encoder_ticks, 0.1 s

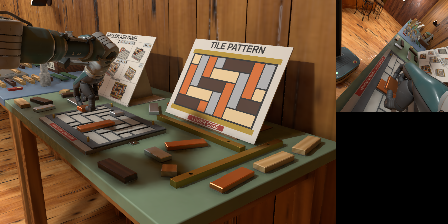R joints 76 61 -87 96 119 -67 -73, 481 -182 931, 0 2 -100, -14 99 2, 19, tips 17 23 107, 17 69 108, 6 45 62, -10 43 56, -22 42 51. Torso joints 718. Base. Camera 197 -1197 1232, 47 83 -29, 87 -50 -2
2918,2737,1055,3138,3397,1289,1219,19,17,23,107,17,69,108,6,45,62,-10,43,56,-22,42,51,718,0,0,2048

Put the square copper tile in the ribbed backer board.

2915,2690,1044,3189,3352,1347,1314,4,17,35,102,19,57,102,6,45,62,-10,43,56,-21,41,51,718,0,0,2048
